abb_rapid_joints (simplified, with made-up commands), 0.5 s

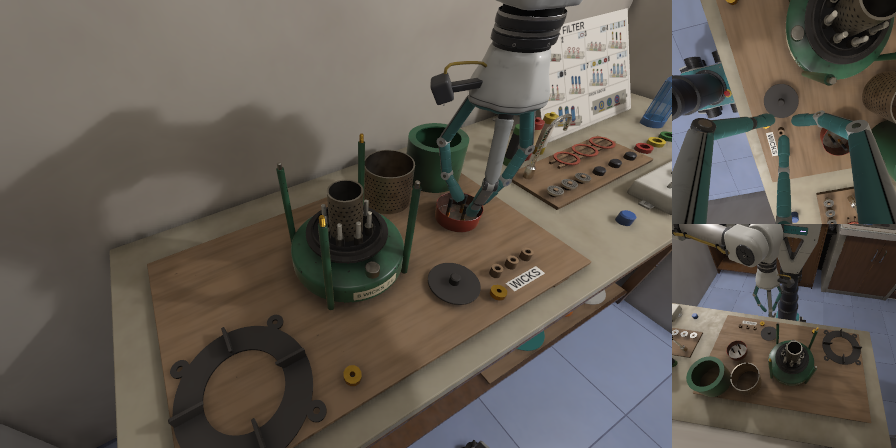R joints 117 37 -100 113 -72 87 -63, 415 -60 1015, 1 0 -100, 73 -68 0, 24, tips 0 -20 199, 15 9 198, -16 9 199. Torso joints 304. Camera 182 271 1322, 65 -32 -69, -48 -88 -5
MoveAbsJ [117.1,36.8,-99.7,112.7,-72.0,87.1,-63.3], v10, fine, tool0;
g_MoveTo 24.2;
Set_thumb [0.0,-19.8,198.7];
Set_index [15.2,9.0,198.4];
Set_middle [-15.8,8.9,198.6];
Set_torso [304.5];

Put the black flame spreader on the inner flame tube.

MoveAbsJ [107.5,37.1,-106.7,116.8,-84.6,77.9,-58.8], v300, fine, tool0;
g_MoveTo 30.4;
Set_thumb [0.0,-21.9,199.5];
Set_index [18.3,11.0,199.0];
Set_middle [-18.9,11.0,199.1];
Set_torso [303.5];
